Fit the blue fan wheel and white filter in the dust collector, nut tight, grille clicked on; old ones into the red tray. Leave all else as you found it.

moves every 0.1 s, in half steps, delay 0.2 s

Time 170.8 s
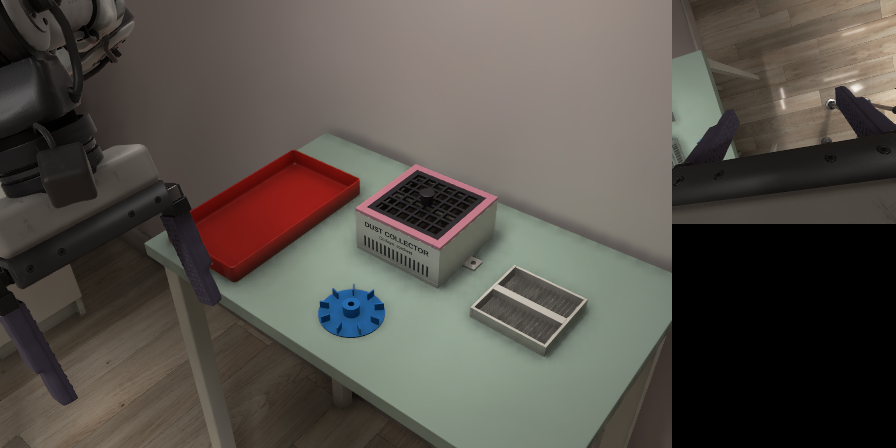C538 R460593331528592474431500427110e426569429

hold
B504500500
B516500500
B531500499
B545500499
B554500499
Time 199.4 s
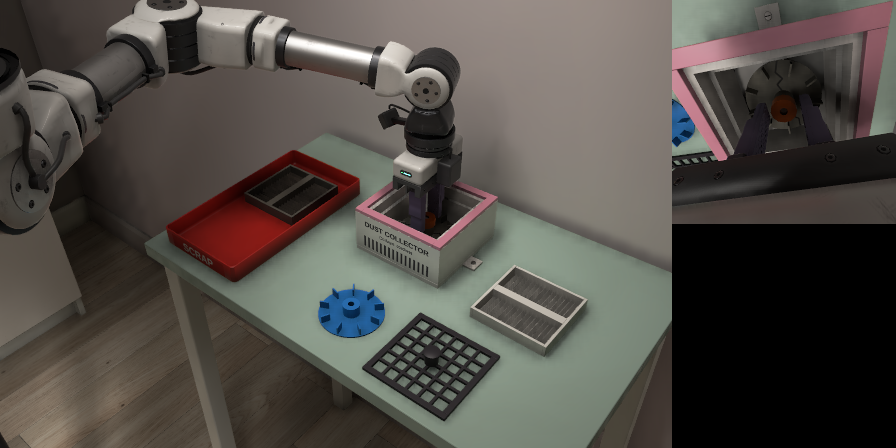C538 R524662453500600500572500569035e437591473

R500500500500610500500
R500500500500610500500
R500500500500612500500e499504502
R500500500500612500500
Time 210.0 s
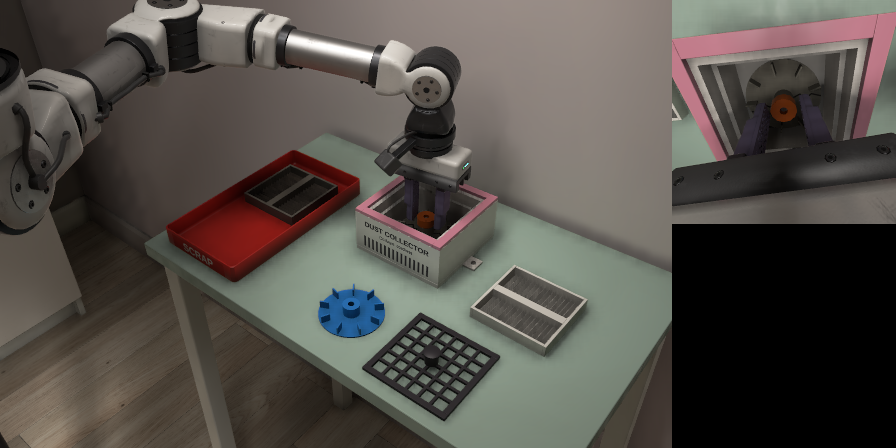C538 R524661453500600500431500572035e437590473

R500500500500588500500e499508502
R500500500500564500500
R500500500500534500500
R500500500500512500500
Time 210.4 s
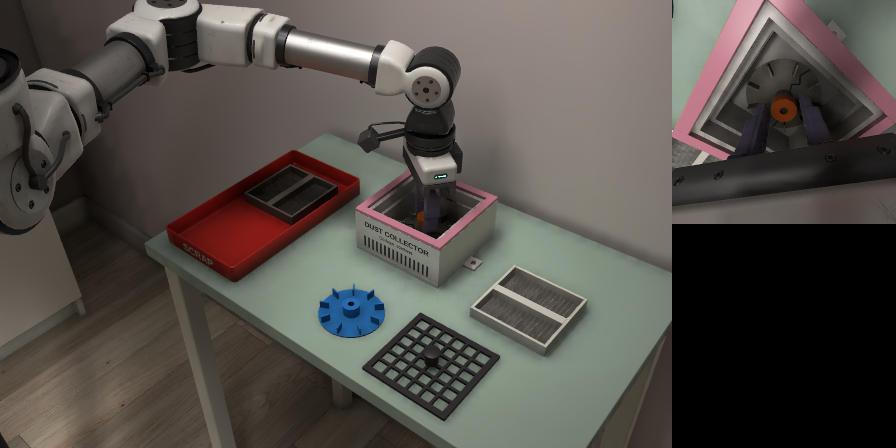C538 R524662453500600500494500600035e437591473

R500500500
R500500500500500500465
hold
hold
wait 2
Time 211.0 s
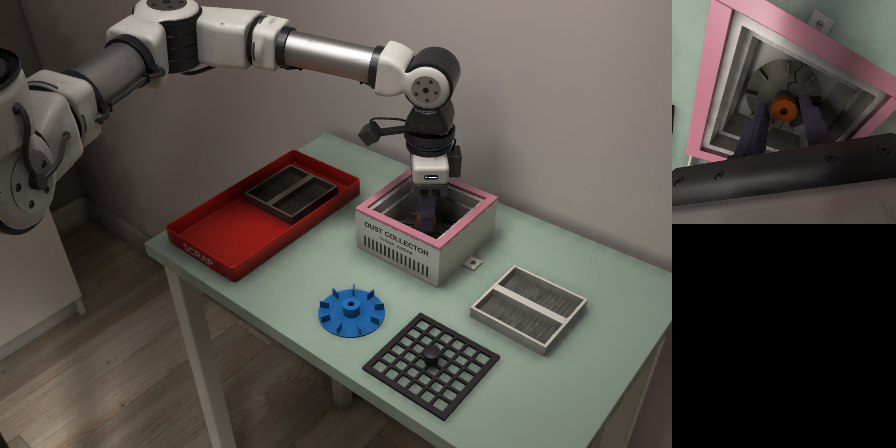C538 R524661453500600500504500600035e437591473

hold
hold
hold
R500500500500476500500
R500500500500450500500
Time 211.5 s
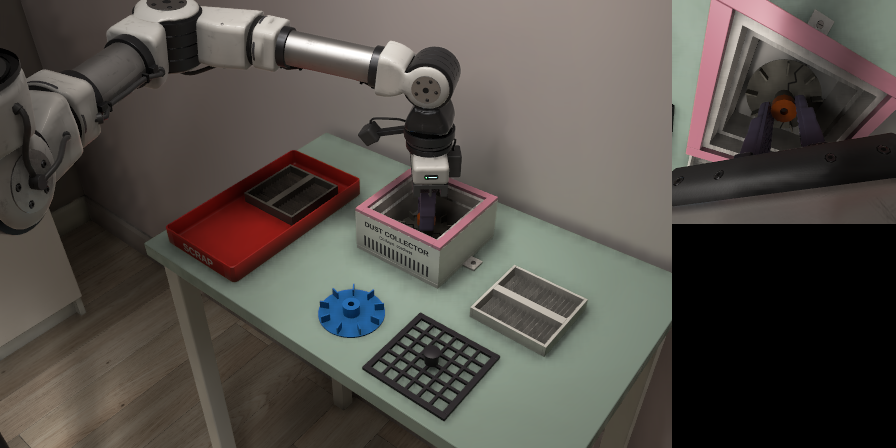C538 R524661453500600500504500600026e437591473

R500500500500422500500
R500500500500402500500
R500500500500390500500
R500500500500388500500
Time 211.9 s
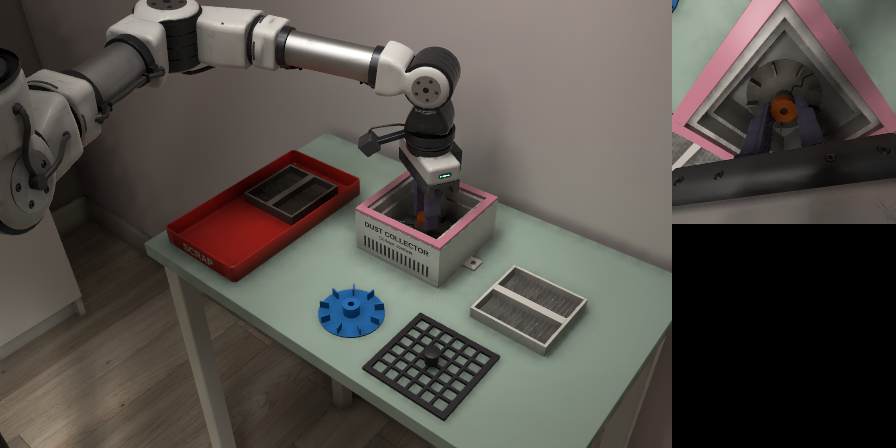C538 R524661453500600500453500588026e437591473

R499500502500388500500
R499500502500388500500
R499500502502388501500e502506501
R499500502502388501500
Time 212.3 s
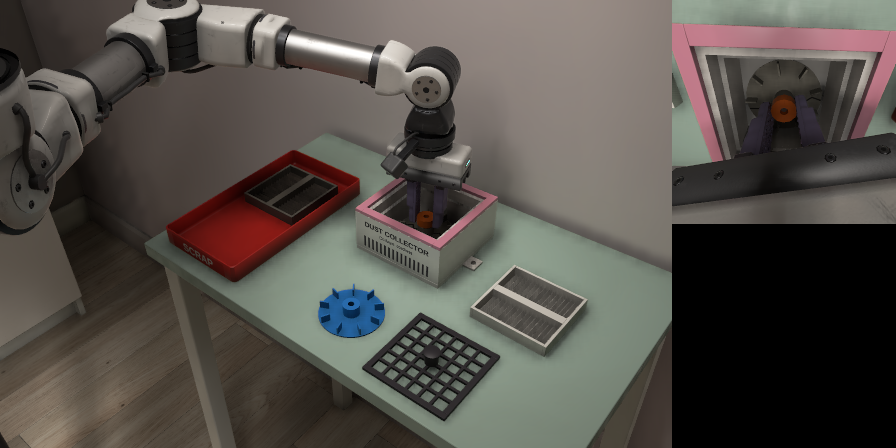C538 R524661453500600500403500526026e437590473

R499500502500388500500
R499500502500388500500
R499500502502388501500
R499500502502390501500
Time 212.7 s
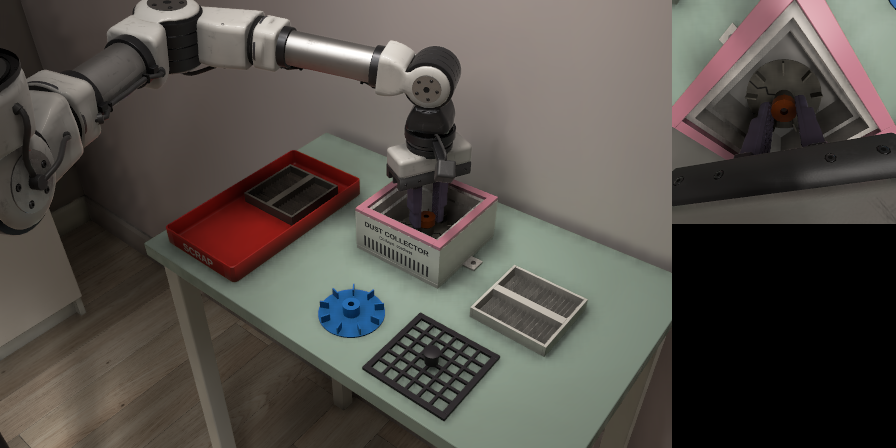C538 R525661453500600500410500455026e437591473

R499500502502390501500
R497500501502388501500
R497500501502388501500
R497500501502388501500
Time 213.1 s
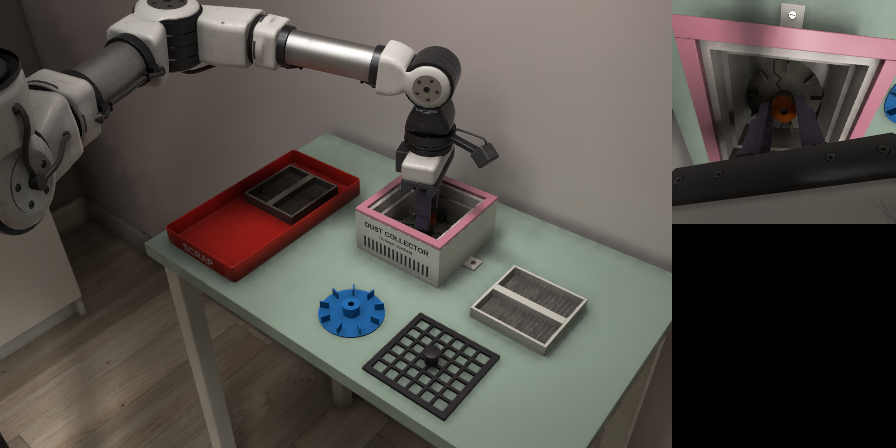C538 R525661453500600500481500402026e437591473

R498500499502388501500e499506502
R498500499502388501500
R498500499502388501500
R498500499502388501500
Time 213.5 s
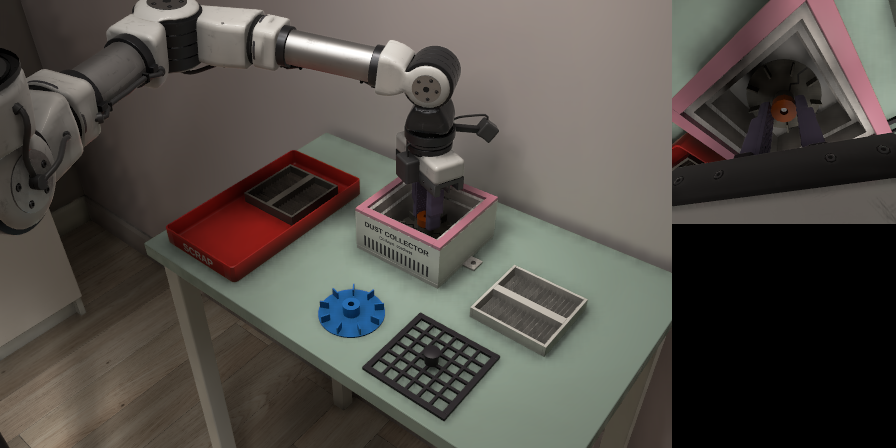C538 R525661453501600500559500420026e437591473

R498500499500388500500
R498500499500390500500
R498500499501390503500
R500500500499388502500
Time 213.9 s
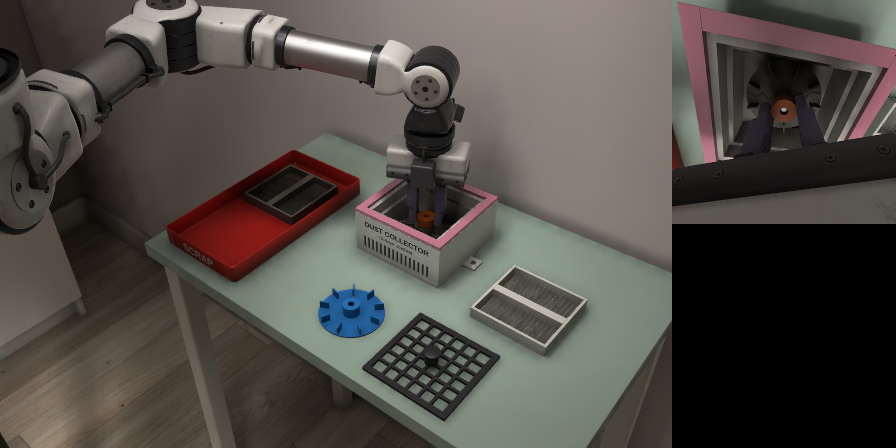C538 R525661453501600500599499489026e437591473

R500500500500388500500
R500500500502392501500
R500500500500412500500
R500500500500436500500
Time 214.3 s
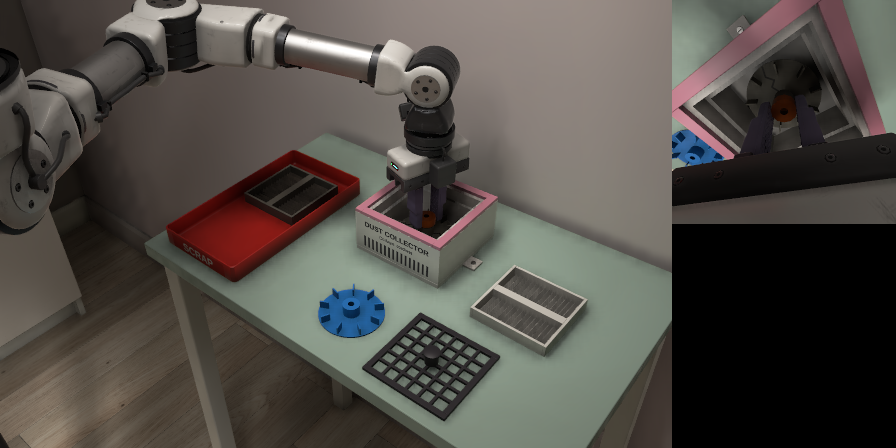C538 R524661453500600500576500564026e437590473

R500500500500464500500
hold
hold
hold
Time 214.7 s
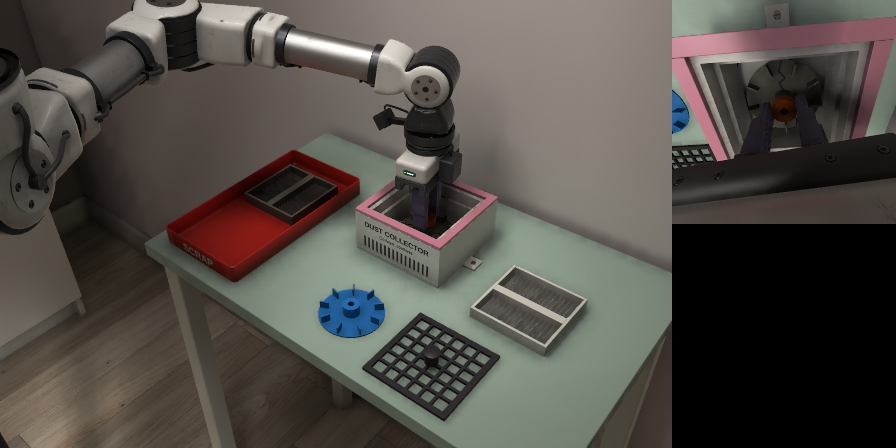C538 R524661453500600500553500585026e437590473

R500500500500500500510
R500500500500500500509
hold
hold
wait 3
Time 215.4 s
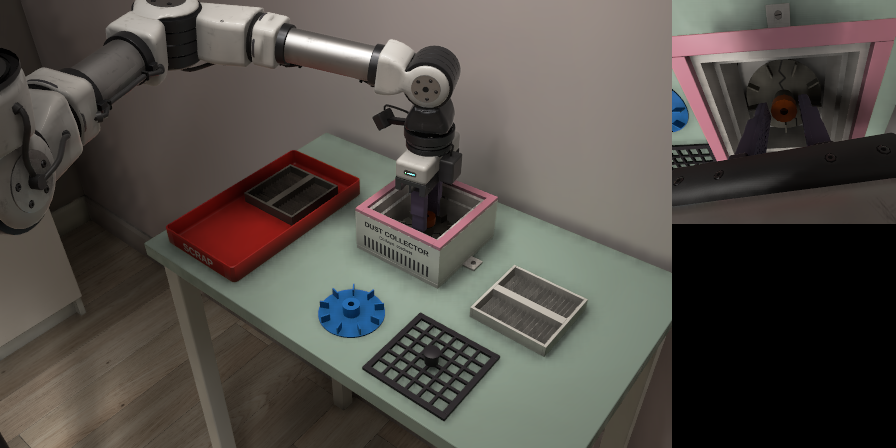C538 R524661453500600500553500585035e437590473

hold
R500500500500522500500
R500500500500548500500e499510502
R500500500500576500500
R500500500500598500500
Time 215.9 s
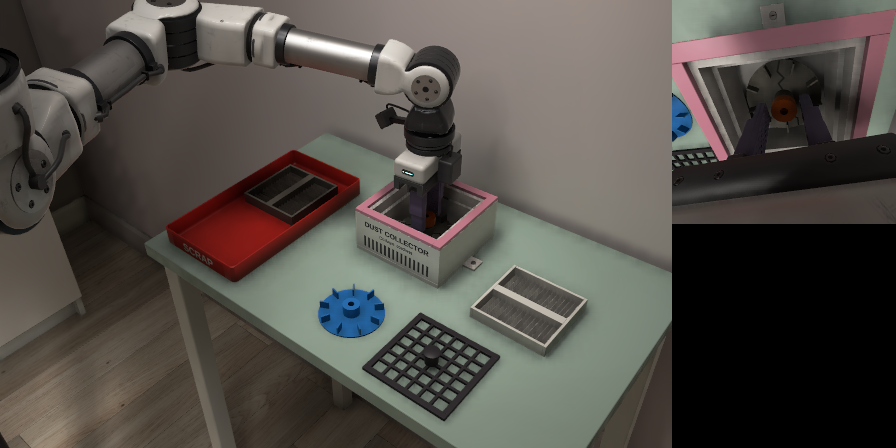C538 R524661453500600500563500578035e437590473

R500500500500608500500
R500500500500610500500
R500500500500608500500
R500500500500608500500
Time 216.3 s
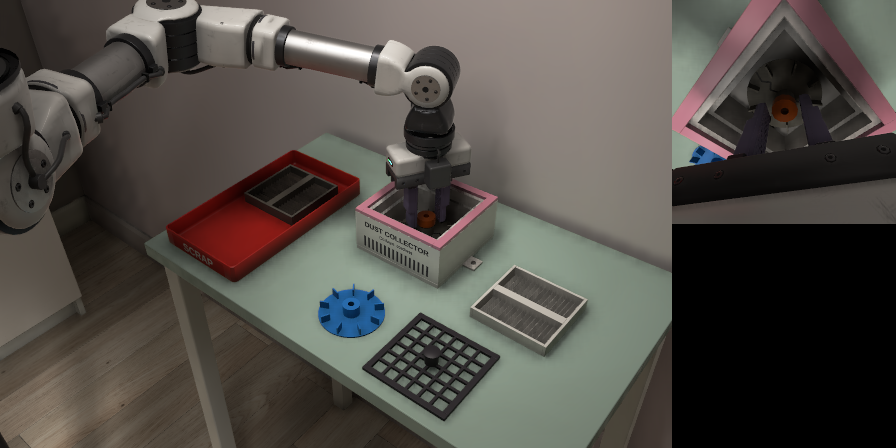C538 R524661453500600500600500508035e437591473

R500500500500610500500
R500500500500610500500
R500500500500610500500
R500500500500608500500
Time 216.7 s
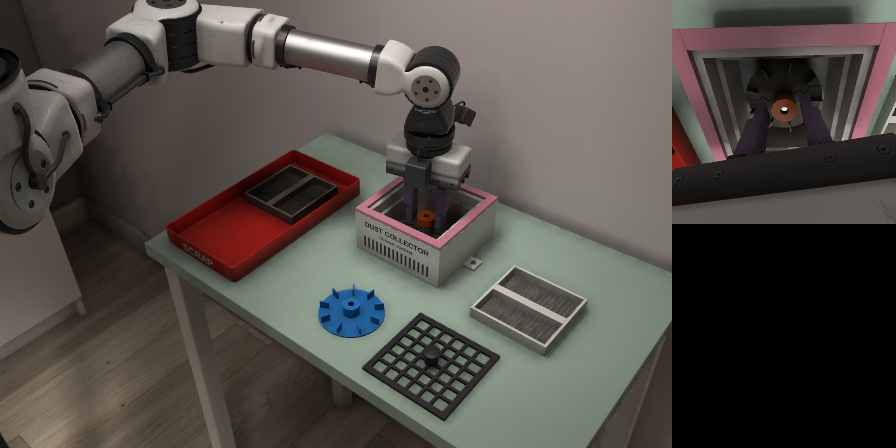C538 R524661453500600500575500434035e437590473

R500500500500608500500
R500500500499610502500
R500500500499610502500e500506500
R500500500500608500500
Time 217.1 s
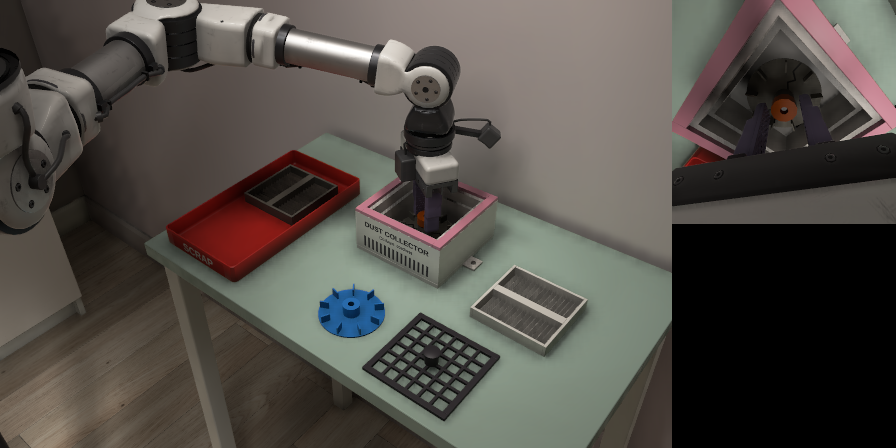C538 R524661453500600500504500400035e437590473

R500500500500608500500
R500498500500610500500
R500500500500610500500
R500500500498610499500
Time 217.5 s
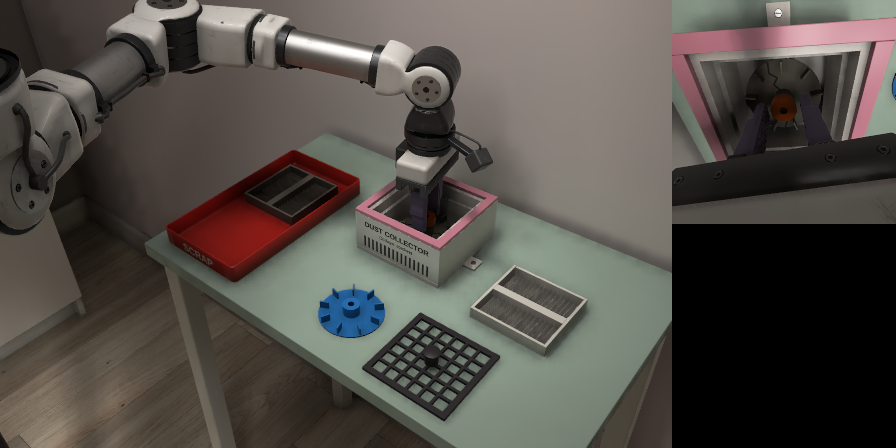C538 R524661453500600500431500428035e437591473

R500500500499610502500
R500500500499608502500
R500500500500608500500
R500500500500608500500
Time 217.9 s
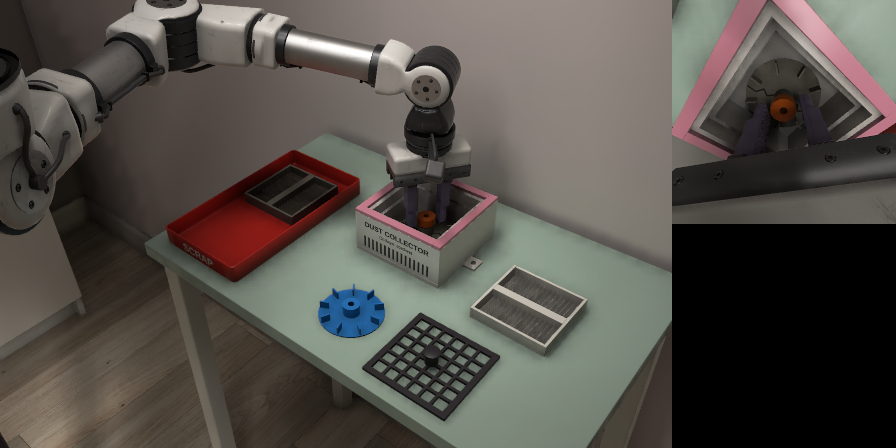C538 R524661453500600500400500500035e437590473

R500500500500610500500
R500500500499606502500e499508502
R500500500499586502500
R500500500500562500500
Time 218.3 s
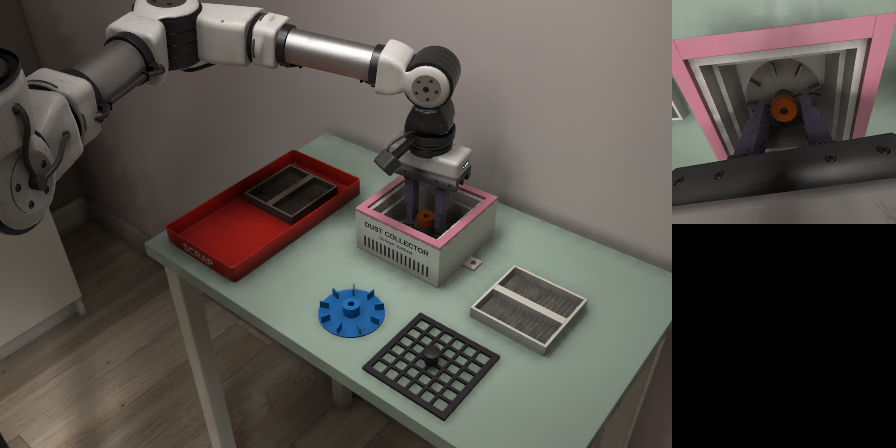C538 R524661453500600500430500571035e437591473

R500500500500534500500
R499500502500512500500
hold
R502500501500500500465
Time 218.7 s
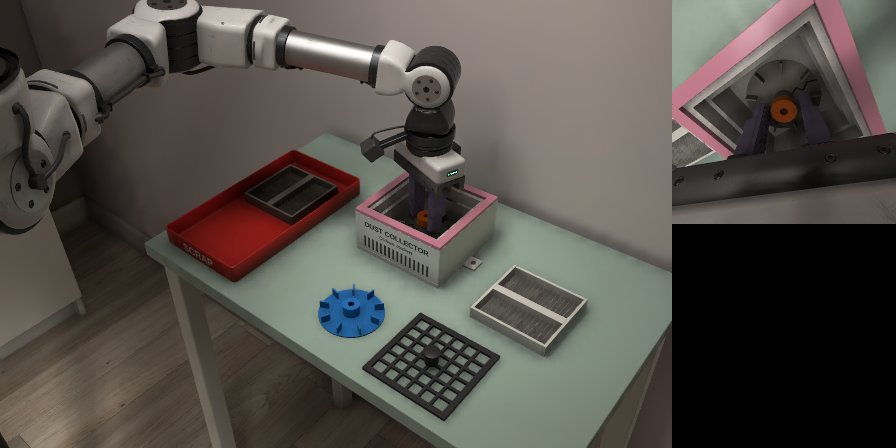C538 R524661453500600500454500589035e437591473

hold
hold
hold
hold
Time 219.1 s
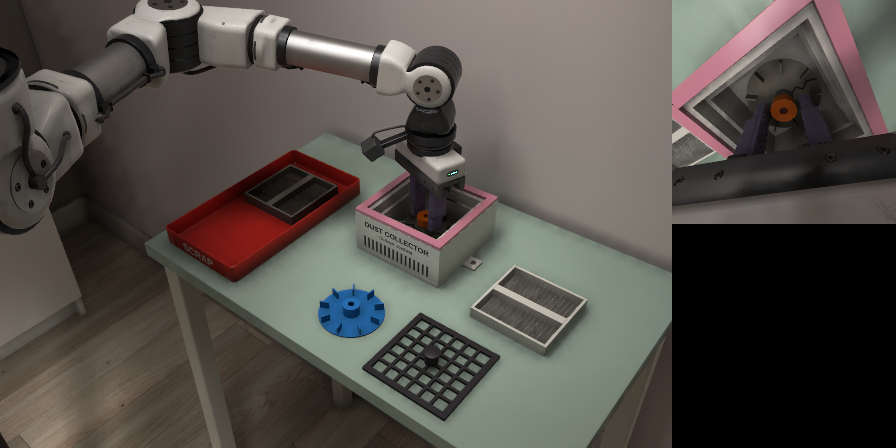C538 R525661453500600500454500589035e437591473

hold
hold
hold
R500500500500478500500
R500500500500452500500
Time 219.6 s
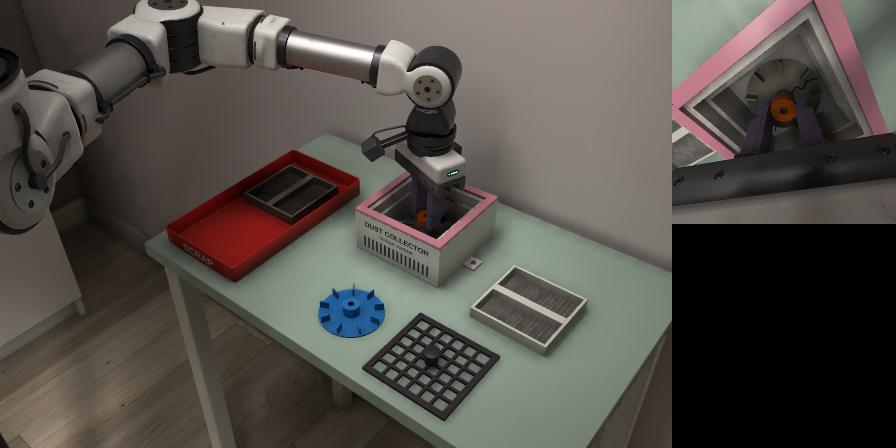C538 R525661453500600500454500589026e437591473

R500500500501424498500
R500500500501404498500
R500498500500394500500
R500498500500392500500
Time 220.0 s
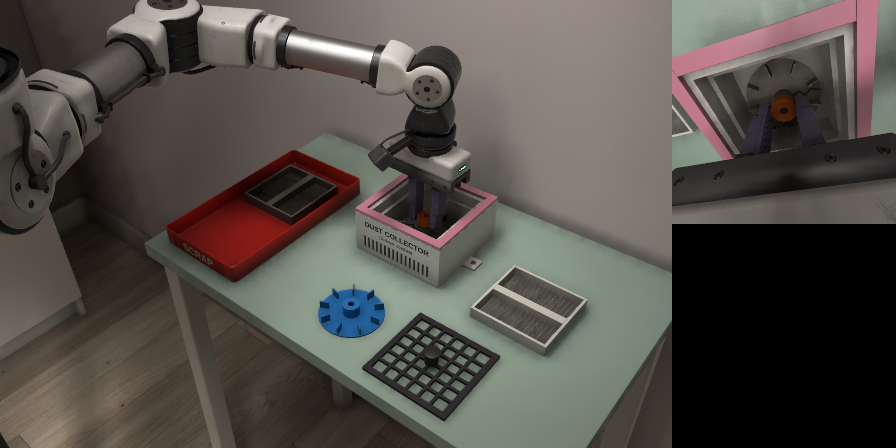C538 R525661453500600500416500555026e437591473

R500498500501392498500
R500498500500392500500
R500498500502392501500e500502500
R500498500502392501500
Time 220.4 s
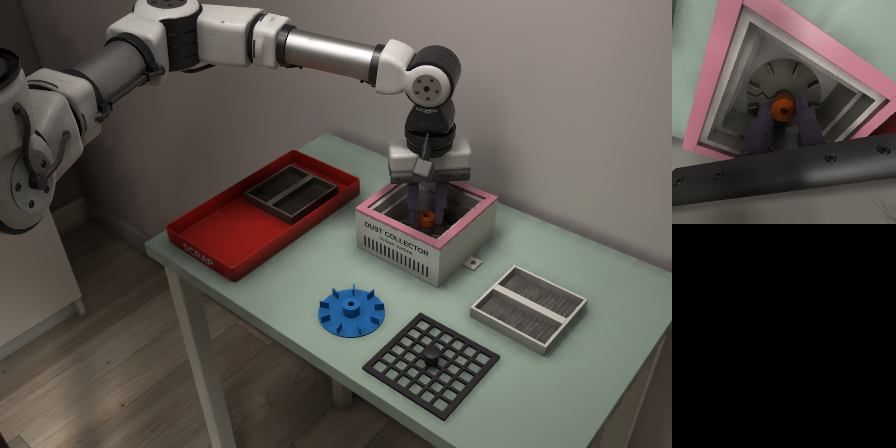C538 R524661453500600500402500478026e437590473

R500498500502392501500
R500498500502394501500
R500498500502394501500
R500496500502392501500
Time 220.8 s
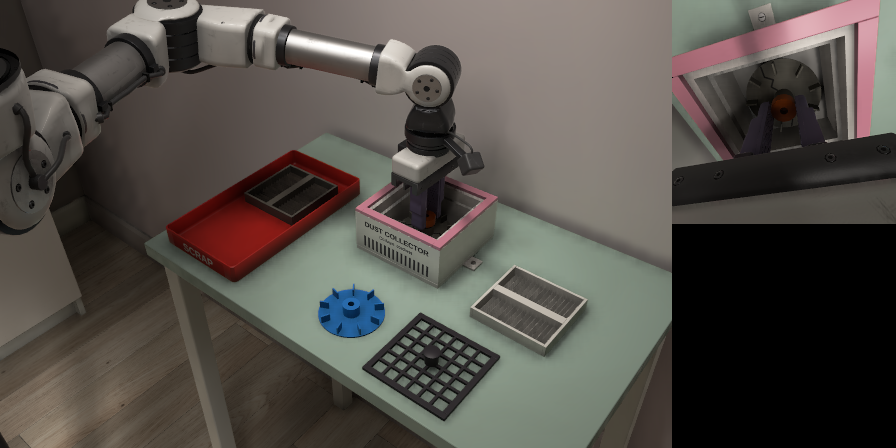C538 R524661453500600500447500415026e437591473

R500496500502392501500
R500496500502392501500e500500500
R500496500502392501500
R500496500502392501500
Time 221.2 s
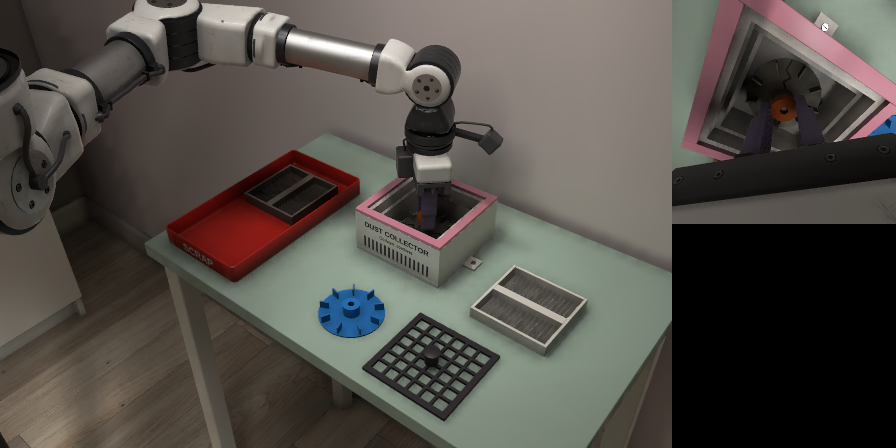C538 R524661453500600499523499403026e437591473

R500496500502392501500
R500496500502392501500
R500496500502392501500
R499494502502392501500e500500500
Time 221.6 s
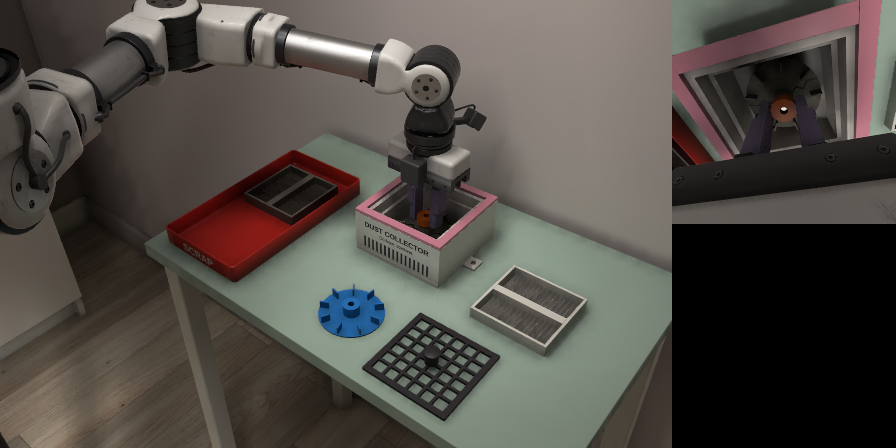C538 R524661453500600499586499448026e437590473

R499494502502392501500
R500494500502392501500
R500494500501392503500
R500494500501396503500
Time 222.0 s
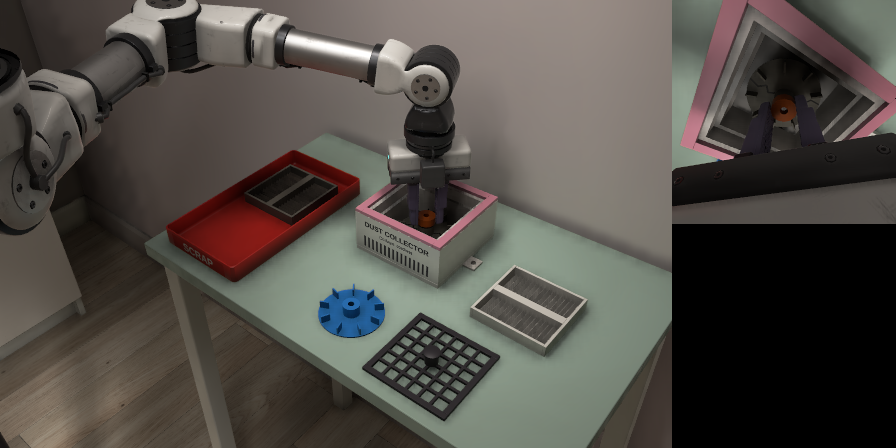C538 R525661453501600500597499525026e437590473

R499494502502414501500
R498496499500438500500
R498502499500466500500
hold
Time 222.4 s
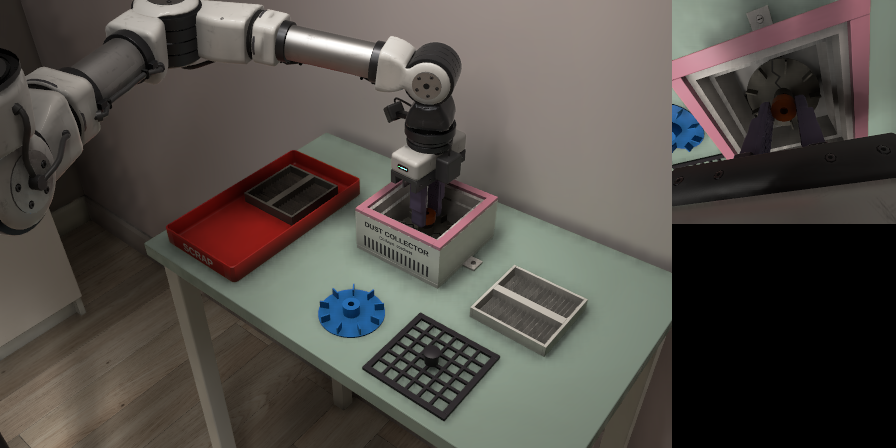C538 R525660453500600501567499574026e437589473

R500500500
hold
R500498500
R500488500
R498474499
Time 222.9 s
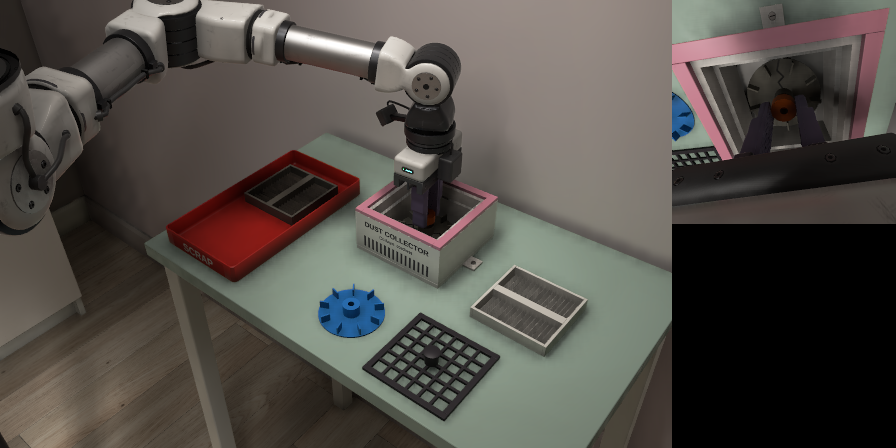C538 R524660453500600500560500580026e437589473

R489454496500506500500
R478442491500514500500
R459452483500524500500
R443472476499534502500e455490511
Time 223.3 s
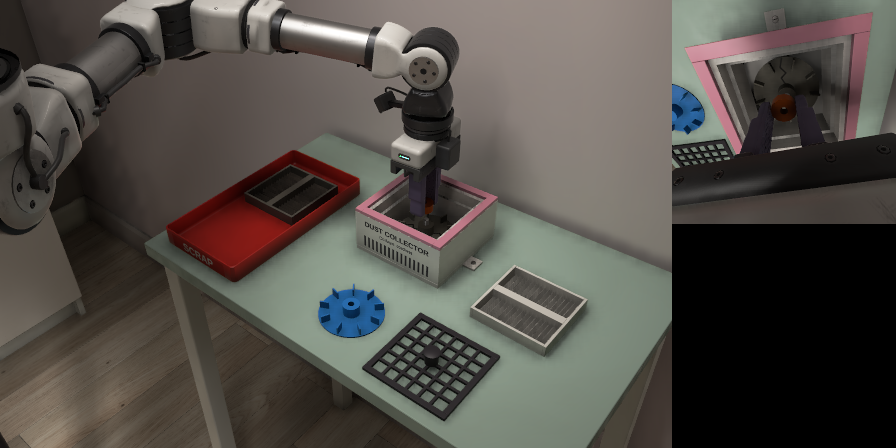C538 R522651452500600501563499577026e435584474

R435490473499538502500
R435500473500540500500
R435504473500540500500
R435506473499538502500
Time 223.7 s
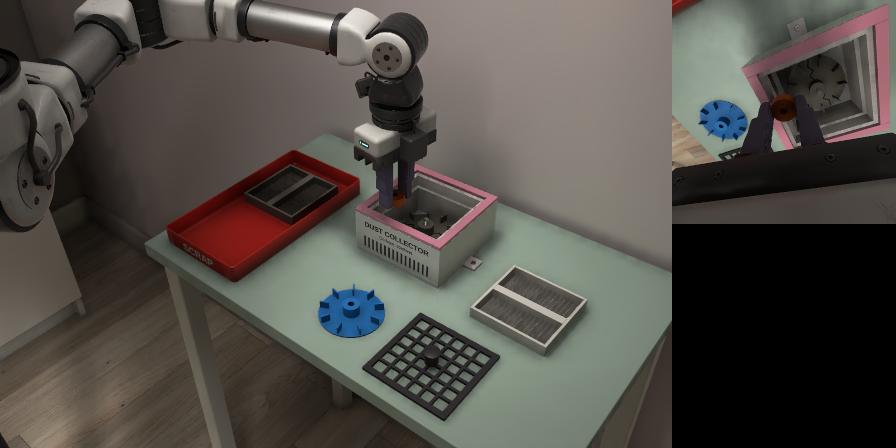C538 R509648447501600501582499558026e424583476

R437512474499538502500
R439526475499538502500
R446554479500534500500
R457578482500526500500
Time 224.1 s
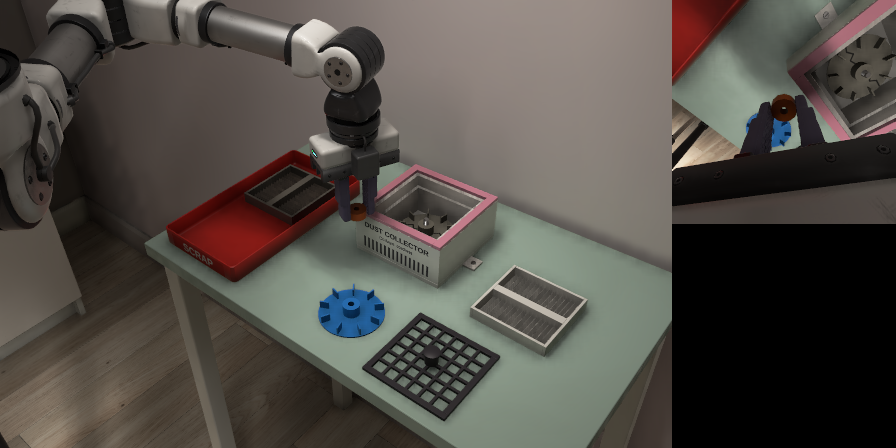C538 R495651441500600501595499532026e413583477

R476584490499514502500
R490574497
R498552499
R500532500e500526500
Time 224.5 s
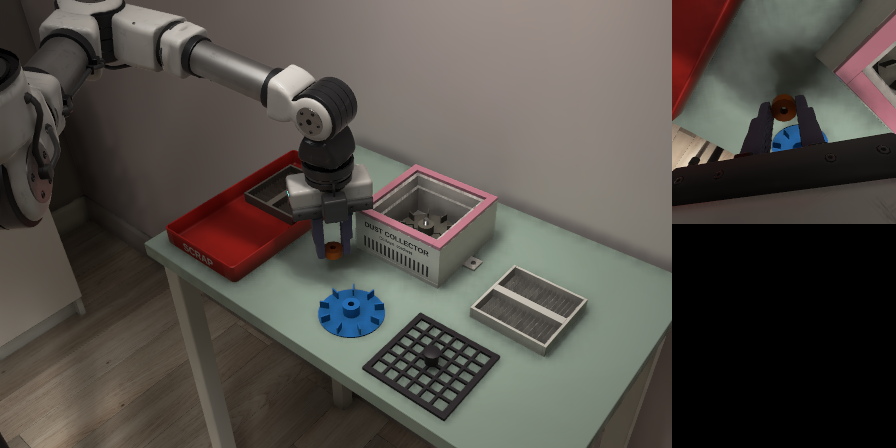C538 R489667439500600501598500520026e410591478

R500514500e500514500
R500504500
hold
hold
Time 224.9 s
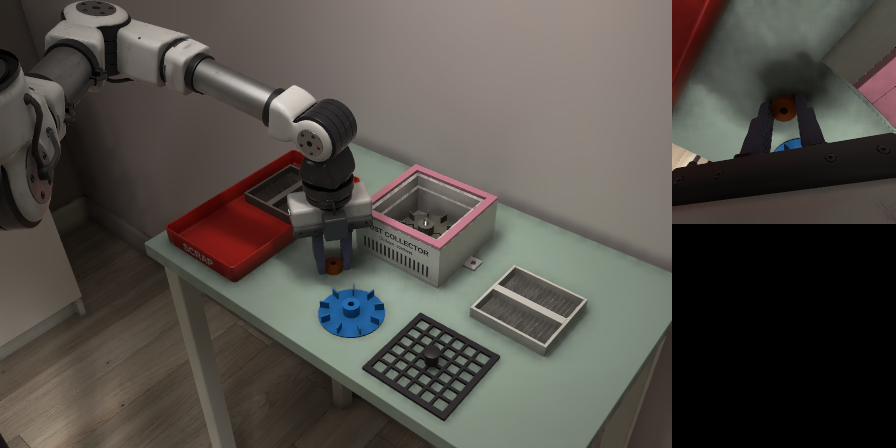C538 R489671439500600501598500520026e410594478

R500502500500500500514
hold
R500500500
hold
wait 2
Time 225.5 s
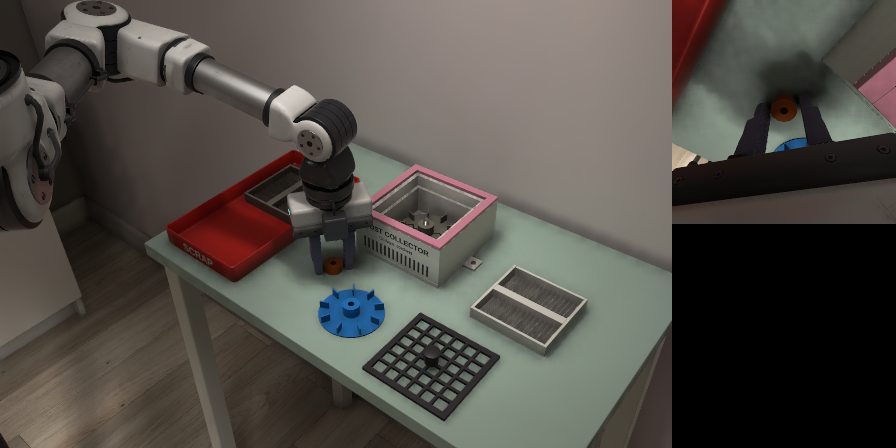C538 R489671439500600501598500520040e410594478

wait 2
R500490500
R500478500
R500456500
R502436501
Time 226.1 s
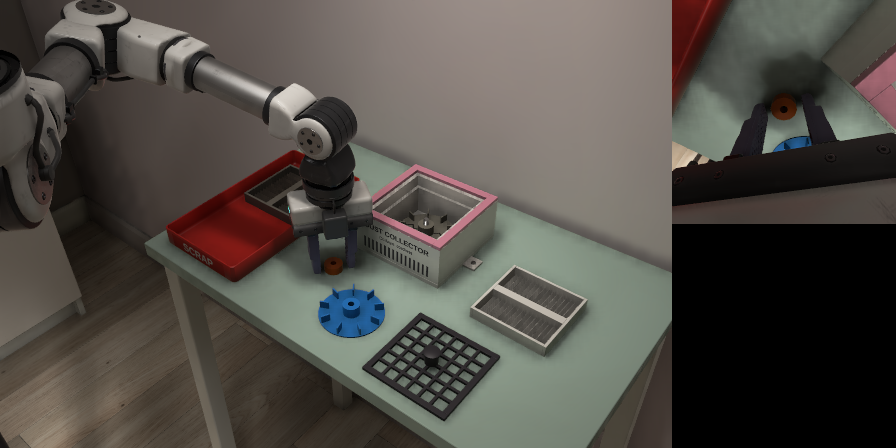C538 R489669439500600501598500520040e410593478

R511420504
R524414510498500499496
R548432519
R571458528
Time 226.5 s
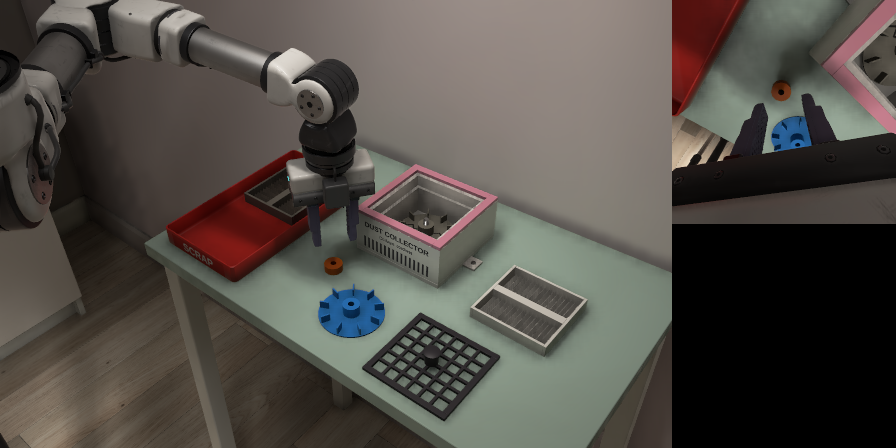C538 R492653440500600501598500520040e410584477

R586484533
R593500537
R592510539
R587518536
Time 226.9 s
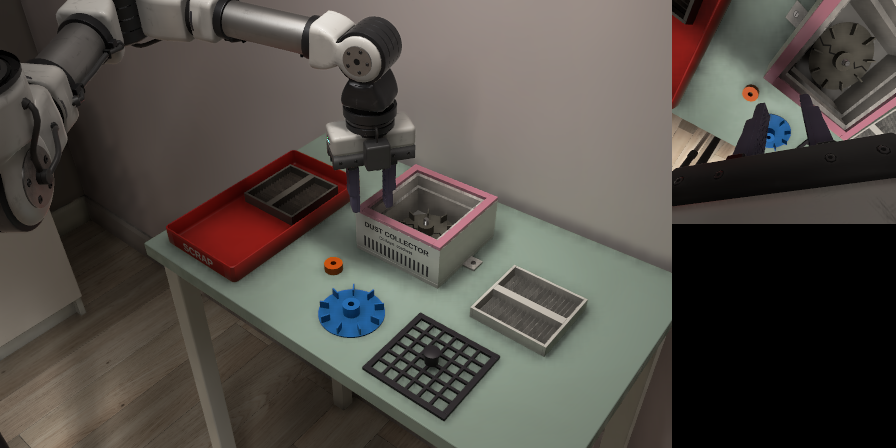C538 R509648447500600500598500520036e424582476

R567536527500500500500
R543548518
R520544510
R509530505e504520499
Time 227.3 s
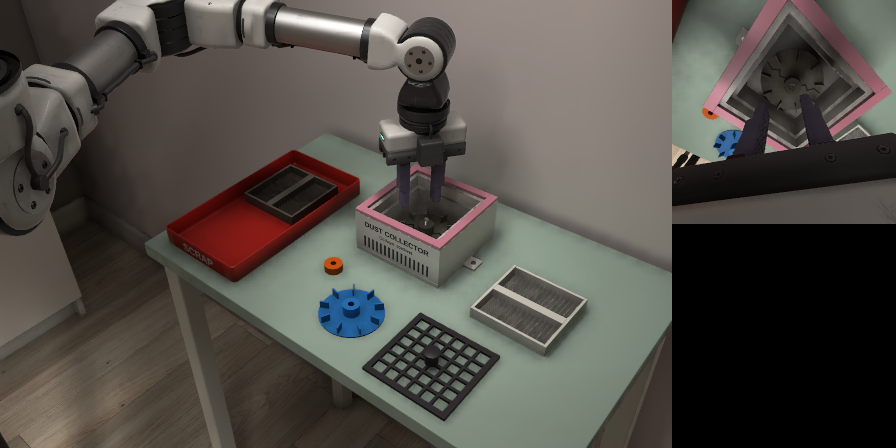C538 R523654453499600499598501520036e436587473

R502516501e497516501
hold
hold
hold
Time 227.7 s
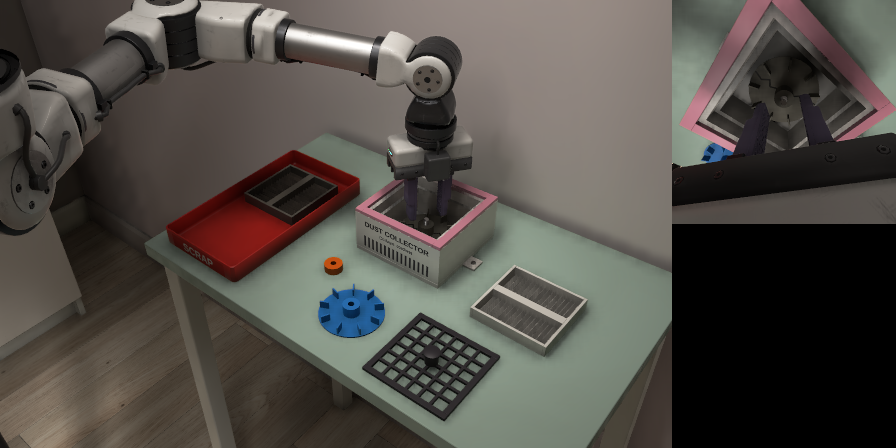C538 R525658453500600500598500520036e437590473

R500508500
R500514500
R498524499
R500530500
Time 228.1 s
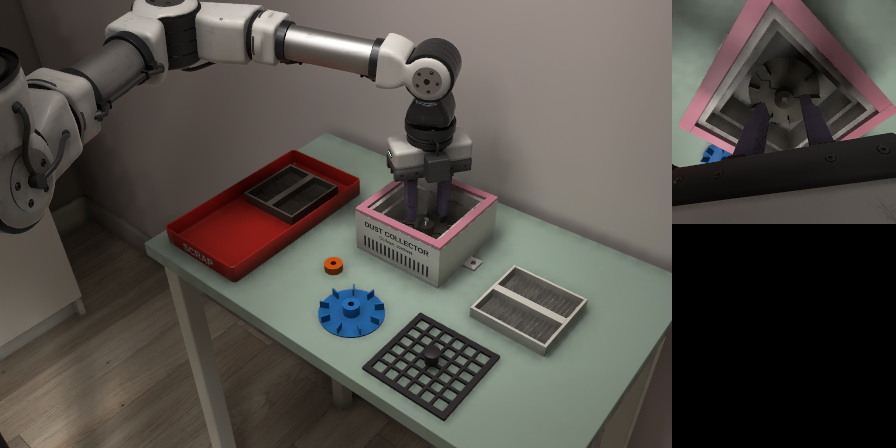C538 R524660453500600500598500520036e437591473

R500528500
R500520500
R500510500
R500504500
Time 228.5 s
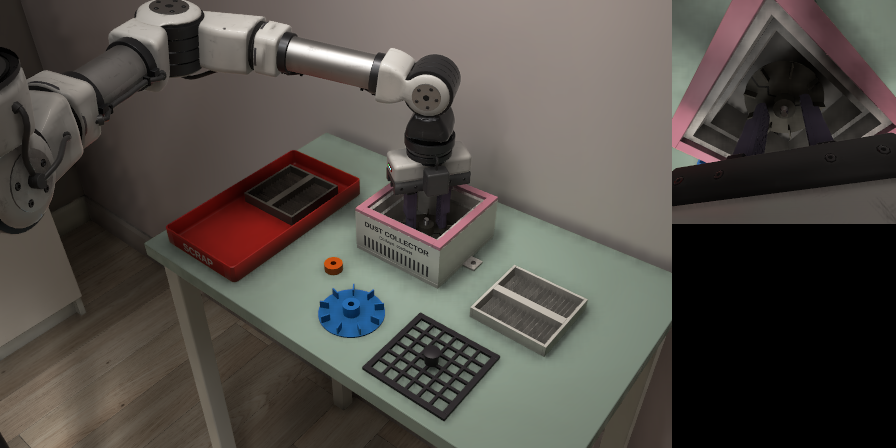C538 R524665453500600500598500520036e437593473

hold
R500500500500500500464
hold
hold
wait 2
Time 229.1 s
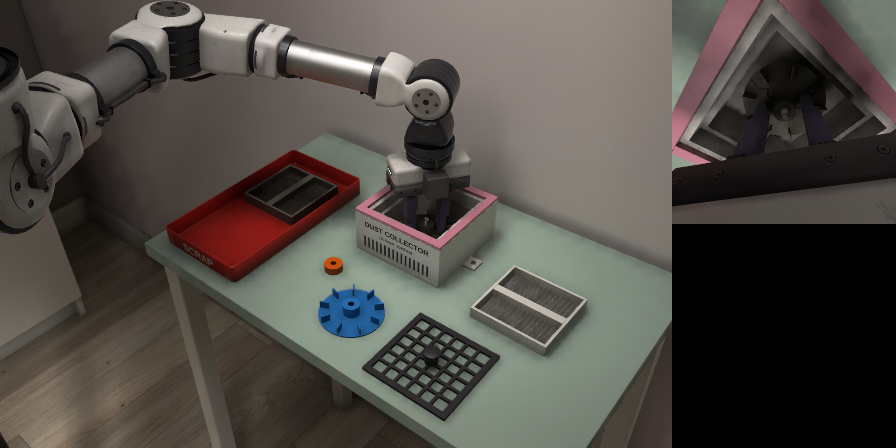C538 R524666453500600500598500520036e437593473

hold
hold
hold
R500490500
R500476500
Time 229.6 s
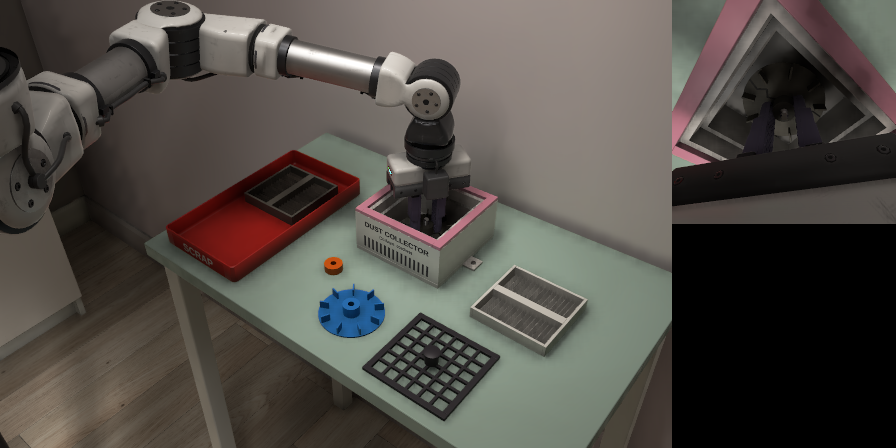C538 R524666453500600500598500520023e437593473

R500462500
R498450499
R494436500
R483428501
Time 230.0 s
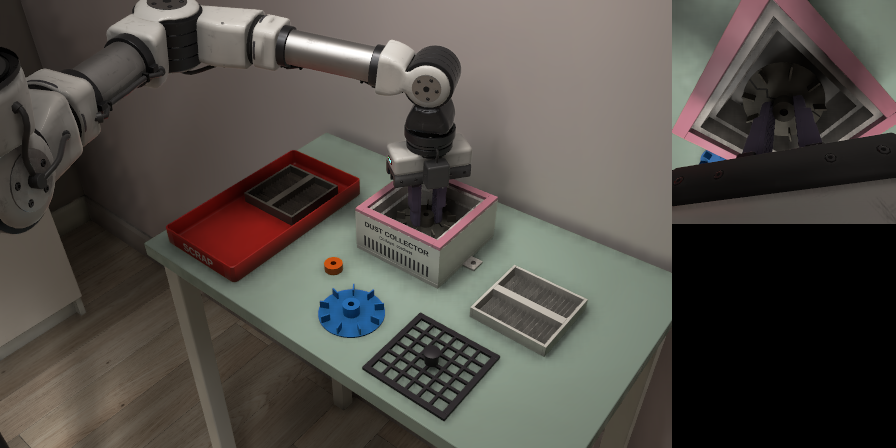C538 R524658453500600500598500520023e437590473

R459436504
R435454507
R413478509
R401500509
